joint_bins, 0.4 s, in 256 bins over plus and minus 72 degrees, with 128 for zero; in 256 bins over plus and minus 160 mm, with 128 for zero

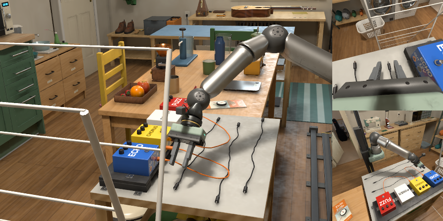R joints 105 60 53 88 -8 26 -62, 374 -586 84, 68 -13 -72, -18 -98 0, 35. Torso joints 487. Base. Camera 1487 -242 712, -88 -30 -36, -31 95 -4

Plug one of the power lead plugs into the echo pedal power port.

129 132 130 124 126 134 122 80 128 128 128 128
